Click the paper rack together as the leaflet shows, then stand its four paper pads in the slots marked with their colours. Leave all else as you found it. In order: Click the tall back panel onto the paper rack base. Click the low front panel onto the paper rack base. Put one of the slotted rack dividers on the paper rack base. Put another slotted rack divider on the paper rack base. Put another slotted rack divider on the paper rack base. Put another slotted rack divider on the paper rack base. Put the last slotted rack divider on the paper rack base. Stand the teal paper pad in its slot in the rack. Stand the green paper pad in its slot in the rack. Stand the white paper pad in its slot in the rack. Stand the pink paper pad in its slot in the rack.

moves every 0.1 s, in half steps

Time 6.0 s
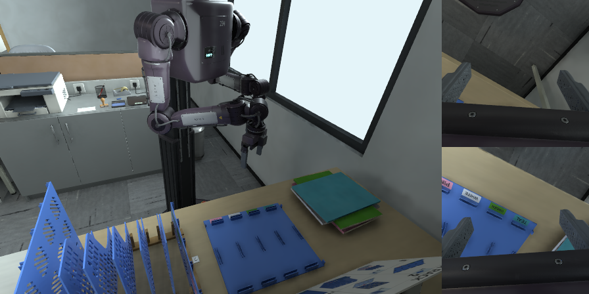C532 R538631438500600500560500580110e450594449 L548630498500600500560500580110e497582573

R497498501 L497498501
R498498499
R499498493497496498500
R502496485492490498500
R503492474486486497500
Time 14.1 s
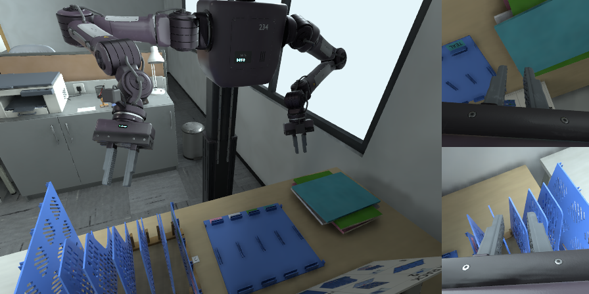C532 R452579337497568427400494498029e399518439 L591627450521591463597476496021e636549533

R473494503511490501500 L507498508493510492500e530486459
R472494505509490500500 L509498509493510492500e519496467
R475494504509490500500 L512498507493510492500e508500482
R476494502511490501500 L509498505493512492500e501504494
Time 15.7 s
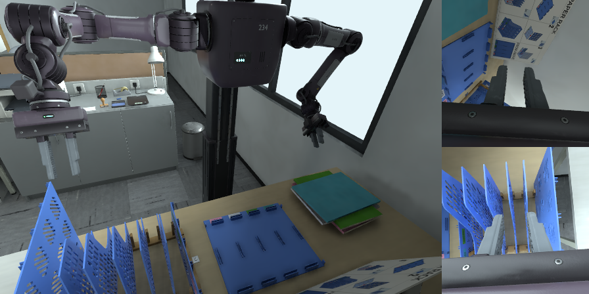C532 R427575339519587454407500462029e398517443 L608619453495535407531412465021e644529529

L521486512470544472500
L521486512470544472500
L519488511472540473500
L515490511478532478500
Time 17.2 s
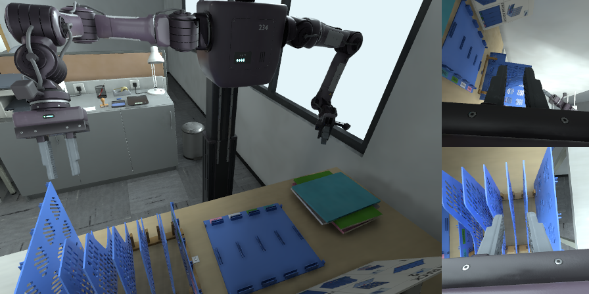C532 R428575339519587454407500462029e398517443 L614615456461514409494401487021e644529529

R489514491504500500500
R478532478511500504500
R466550463519500506500
R457564451524500506500
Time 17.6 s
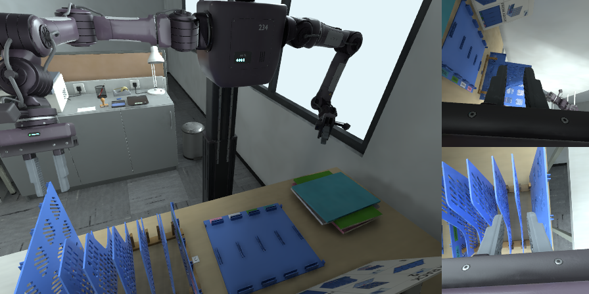C532 R422584333516592463407501462029e400517434 L614615456461514409494401487021e644529529

R454572451526500510500
R457572458527500513500
R466560470523498513500e560514405
R476542482516498512500e554506427
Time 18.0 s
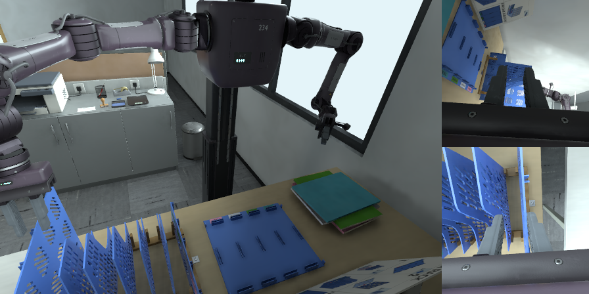C532 R413599323509598481408501462029e412522411 L614615456461515409494401487021e644529529

R486516492508500507500
R495504502503502504500
hold
hold
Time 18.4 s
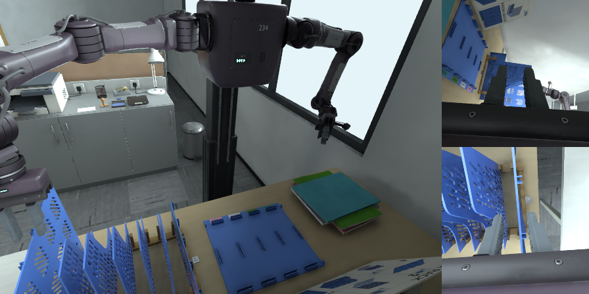C532 R412600323507598484407500462029e416522406 L614615456461514409494401487021e644529529

hold
hold
hold
R502498501
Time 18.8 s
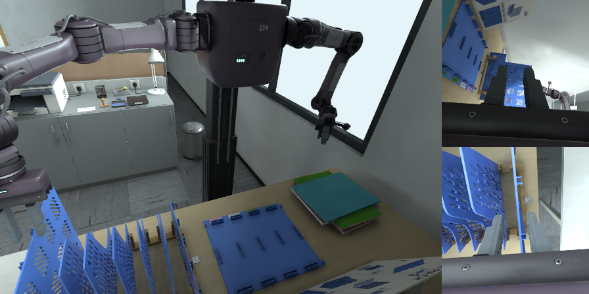C532 R412601323507598484407500462029e416522406 L614615456461514409494401487021e644529529

hold
hold
R502516501500498500500
R504536497
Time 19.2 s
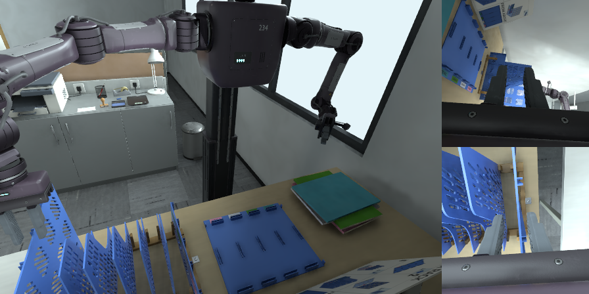C532 R412603322507598484408500461029e416522406 L614615456461514409494401487021e644529529

R506550494
R506556494
R503556495
R503546495
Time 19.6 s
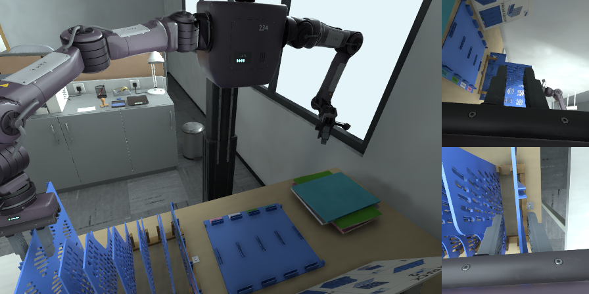C532 R413615320507599484408500461029e420527402 L614615456461514409494401487021e644529529

R503524499
R501506503
hold
R500498504500500500471
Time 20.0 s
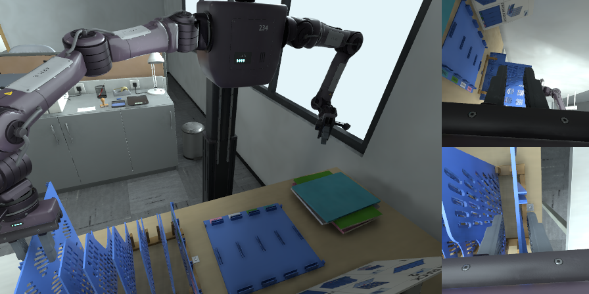C532 R413618320507598484408500461029e422528401 L614615456461514409494401487021e644529529

R501498503
hold
hold
hold
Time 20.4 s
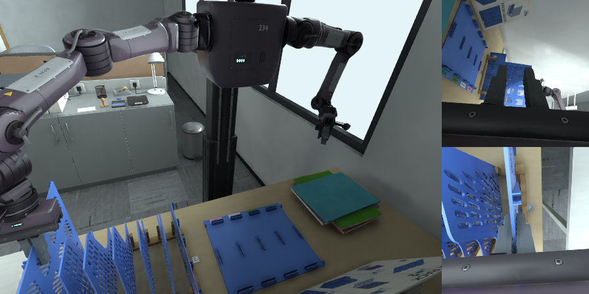C532 R413618320507599484408500461003e422528401 L614615456461514409494401487021e644529529

hold
R500494504
R501480503
R501460503
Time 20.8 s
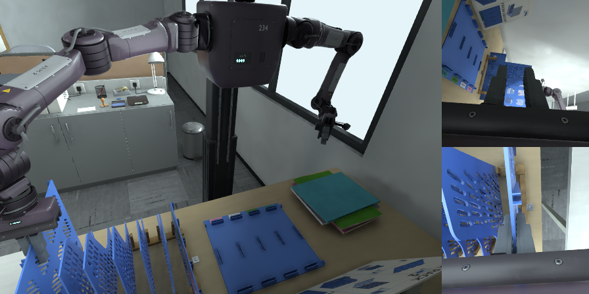C532 R413615320507598484408500461003e421527401 L614615456461514409494401487021e644529529

R502444505
R502434505
R501440503
R503454502
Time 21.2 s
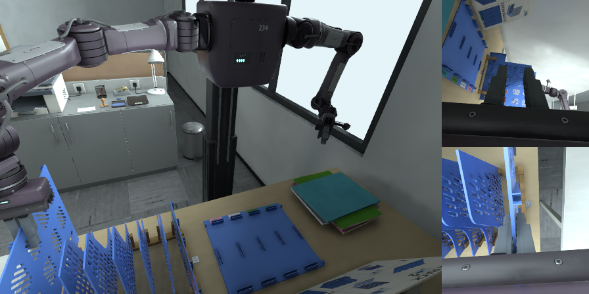C532 R413604320507598484408500461003e419523403 L614615456461514409494401487021e644529529

R503474504
R501490503
hold
hold
hold
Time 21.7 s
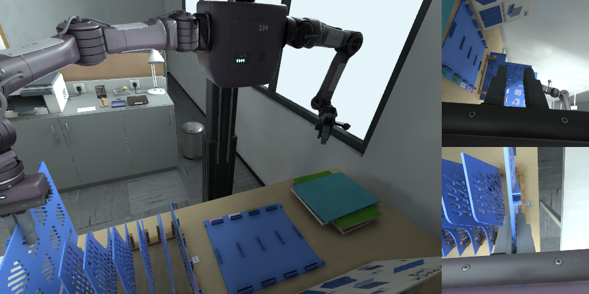C532 R413601320507598484408500461003e419522403 L614615456461514409494401487021e644529529

hold
R501496507
hold
hold
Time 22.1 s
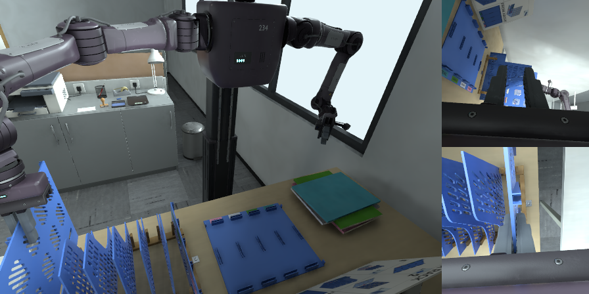C532 R413601320507598484408500461003e418522404 L614615456461514409494401487021e644529529

hold
R498492524498508503500
R492484546494516506500
R486476570491526509500
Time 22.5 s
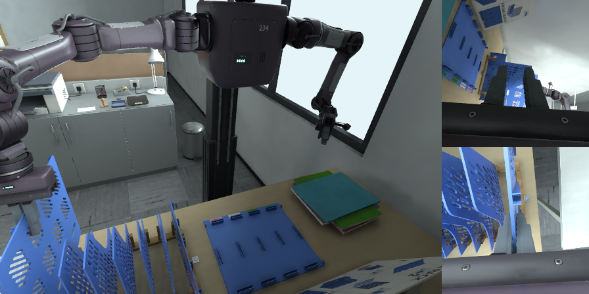C532 R412599326502598480405496470003e412522411 L614615456461514409494401487021e644529529

R483472587490532510500
R488476596488536509500
R493484599489540508500
R496492601490544506500
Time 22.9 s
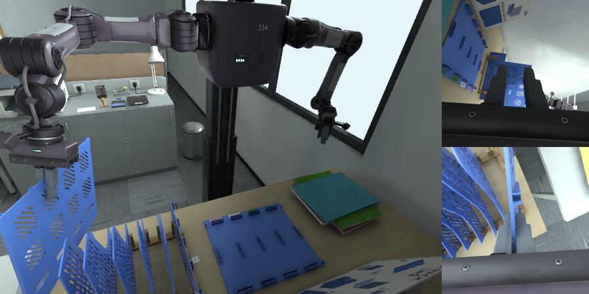C532 R409595347488595473401487500003e400518434 L614615456461514409494401487021e644529529

R498496602490548506500e479490587
R504502603491550504500e487496577
R515508605493554501500e493498562
R524514600497556494500e498482540
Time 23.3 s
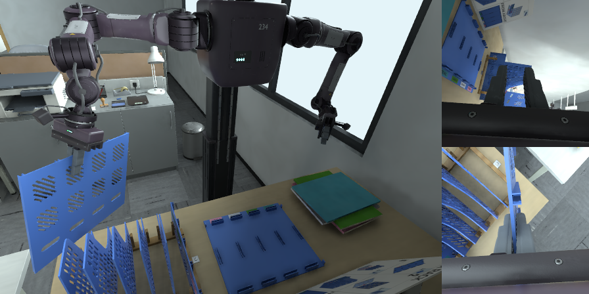C532 R411596369476593473409488540003e397516451 L614615456461514409494401487021e644529529

R534516590499554490500e502464517
R544518584504554489500e503466499
R556518577507552483500
R568522568511550476500
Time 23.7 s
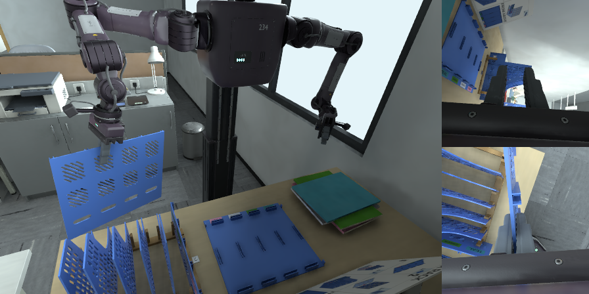C532 R422601387478596485431495572003e397510454 L614615456461514409494401487021e644529529

R579522560514548471500
R590522552515544469500
R598520546518542469500
R606516536519542470500e501520462
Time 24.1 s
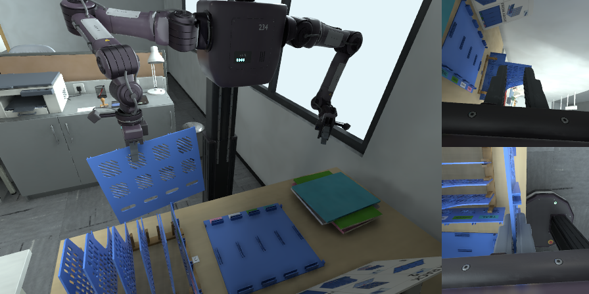C532 R439605397495600499455499590003e397512449 L614615456461514409494401487021e644529529

R608512528518540471500e507524456
R608510519519534478500e508524440
R606506511519530486500
R606502500517528494500
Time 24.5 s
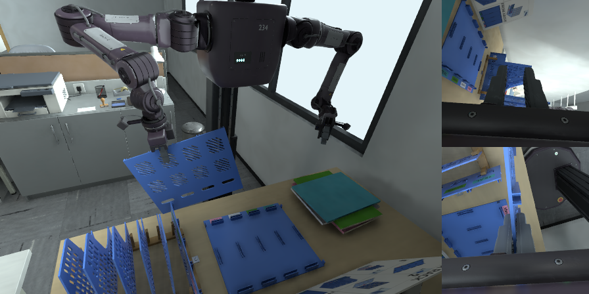C532 R466608401513598513484489598003e400517436 L614615456461514409494401487021e644529529

R605500492517524498500
R601498488516520504500
R597494478513516510500
R594492468508508511500e594516385
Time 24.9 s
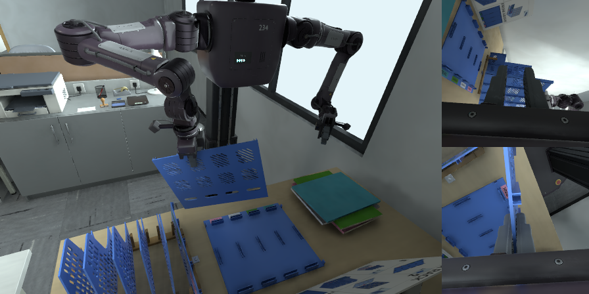C532 R488608396510597522498478597003e412524411 L614615456462514409494401487021e644529529

R590494458503500511500e601490396
R586496449498496512500e611470408
R583496446496494511500e616458423
R579496441492492509500e622450438
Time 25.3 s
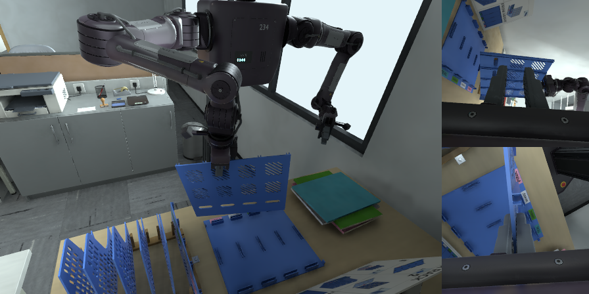C532 R507607384499598521497479598003e437519390 L615615456461514409494401487021e644529529

R576498437490488510500e622446454
R574500434488484509500e629444469
R571498430486482508500e623456484
R573494426484482505500e618472495
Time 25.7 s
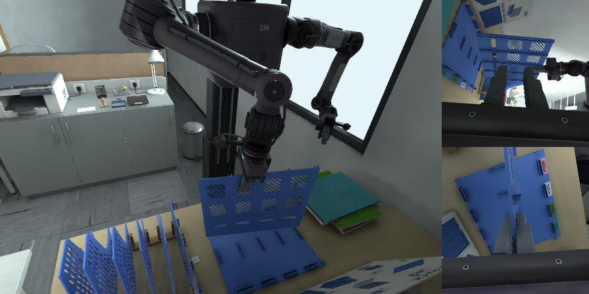C532 R522607371490599513489486598003e464508383 L615615456462514409494401487021e644529529

R571500427485482503500
R569502426486480504500
R565504429486478504500
R557506438487480502500
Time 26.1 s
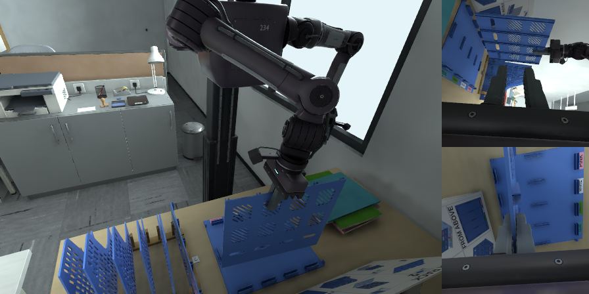C532 R538608354485599501474495597003e488508384 L615615456462514409494401487021e644529529

R542510453490486501500
R525518468493492501500
R510526478
R500522491498498499500
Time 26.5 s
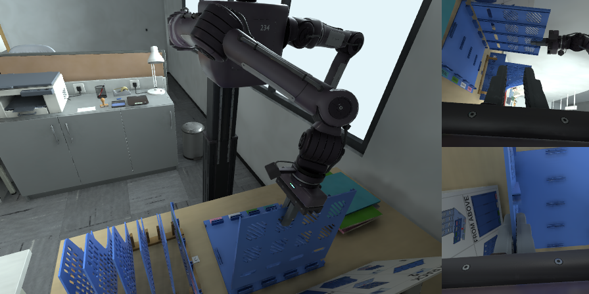C532 R545612345484598495468500595003e499513387 L615615456461514409494401487021e644529529

R497508498
hold
hold
hold
hold
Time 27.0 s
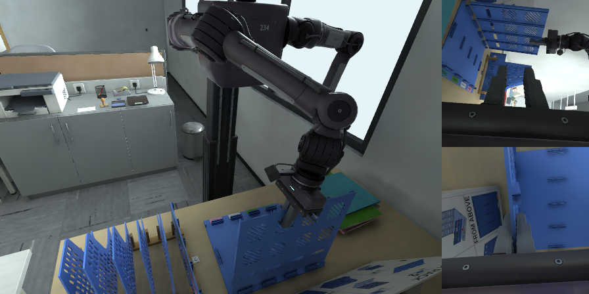C532 R545613345484598494467500594003e500514387 L615615456461514409494401487021e644529529

hold
R493498501502500501500
hold
R495498502
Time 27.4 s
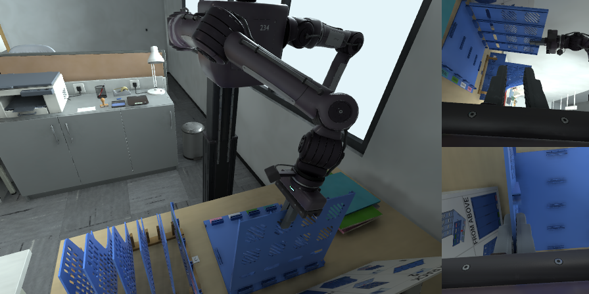C532 R545613345483598495467499594003e500514387 L615615456461514409494401487021e644529529

hold
hold
R496498503
R498502503499500497500
R500506504497500496500
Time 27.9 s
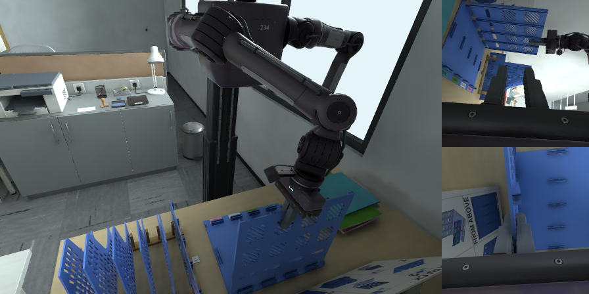C532 R545614345484598494467500594003e500514387 L615615456461514409494401487021e644529529

R498508503
R498508503
R496508503
R496508503
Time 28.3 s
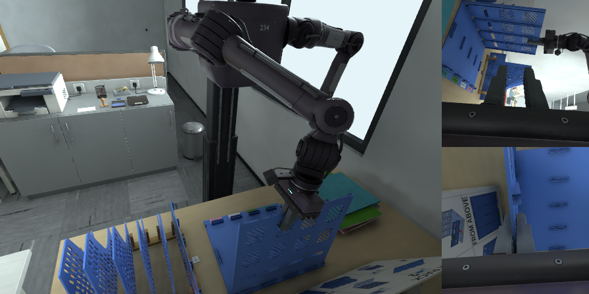C532 R545616345484599494467501594003e499515387 L615615456461514409494401487021e644529529

R496508503
R496508503
R496508503
R496508503
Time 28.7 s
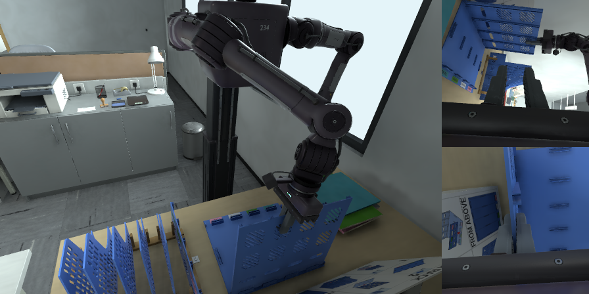C532 R545619345484599494467501594003e500517387 L615615456461514409494401487021e644529529

R496508503
R496508503
R498510503
R498514503
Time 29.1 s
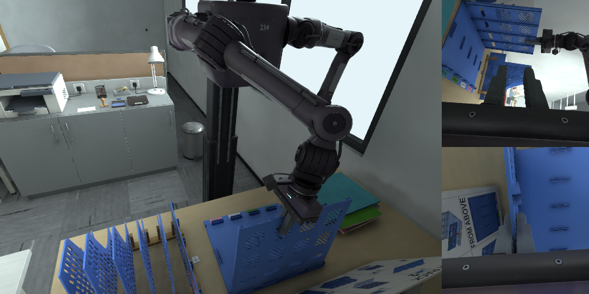C532 R545619345484599494467500594003e501518387 L615615456461514409494401487021e644529529

R495520504
R495524504
R495526504
R497532505
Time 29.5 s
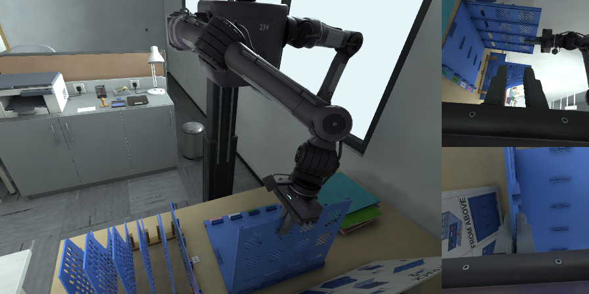C532 R545620345484599494467500594003e501519387 L615615457461514409494401487021e644529529

R495536504
R498500499
hold
hold
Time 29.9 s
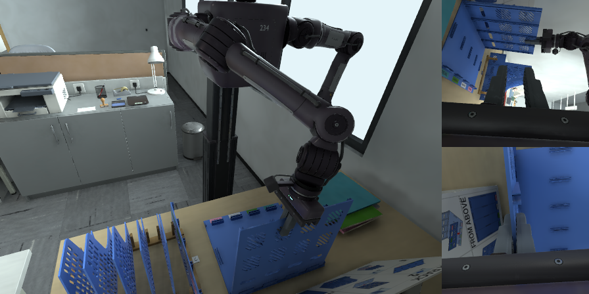C532 R546620344484599495467500594003e502519388 L615615456462514409494401487021e644529529

hold
hold
hold
R496500500500500500525
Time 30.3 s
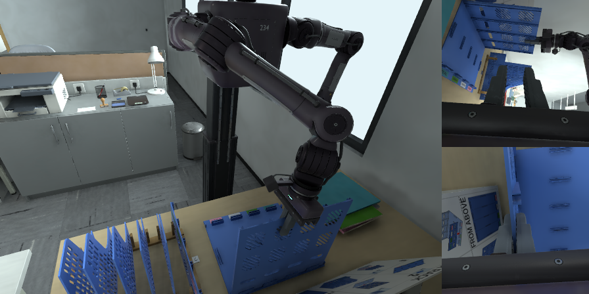C532 R545620344484599494467500594003e501519387 L615615456461514409494401487021e644529529

hold
hold
hold
hold
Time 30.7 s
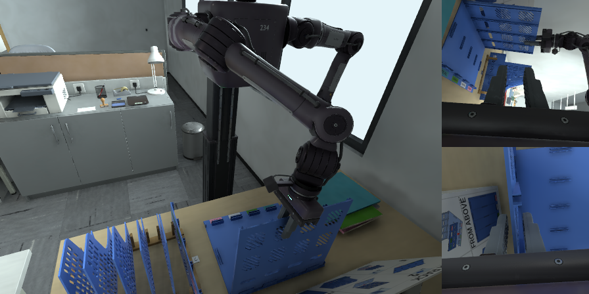C532 R545620344484599494467500594018e501519387 L615615456461514409494401487021e644529529

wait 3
R496498503
hold
hold
R500476504
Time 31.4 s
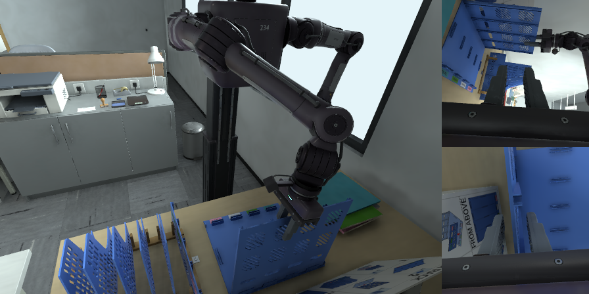C532 R545620344484599494467500594028e501519387 L615615456461514409494401487021e644529529

R504452505
R508434507
R506428510
R496438511501490498500
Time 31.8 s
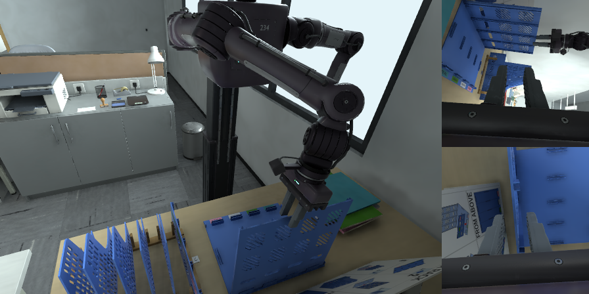C532 R547607345484599494467500594028e500511387 L615615456461514409494401487021e644529529

R479456513501476498500
R456472517504462497500
R442482522505448496500e426458489
R430490527504440497500
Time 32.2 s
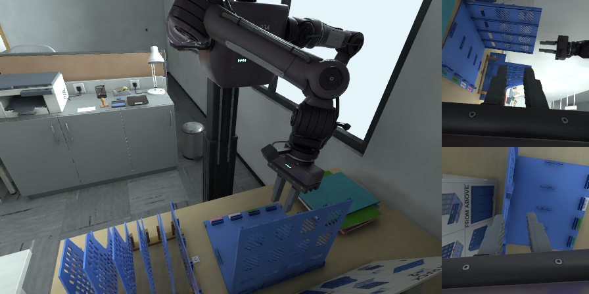C532 R542600348487599492447500585028e486502385 L615615456461514409495401487021e644529529

R423496530503438499500
R421512531502438501500
R417530529499440502500e411508499
R416548527496446503500e410534498
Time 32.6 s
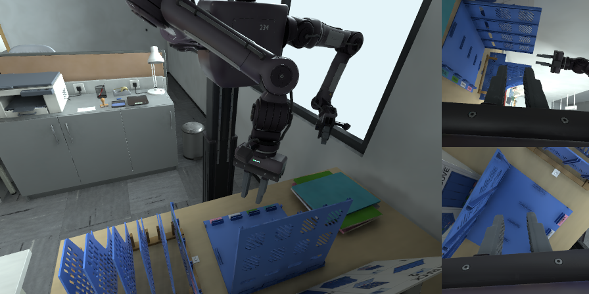C532 R523603355492599488411499546028e466498385 L615615456461514409494401487021e644529529

R416560524496450503500e408554501
R418568523496454503500e407568507
R420570524497458501500e408570517
R420570524497460501500e415560526
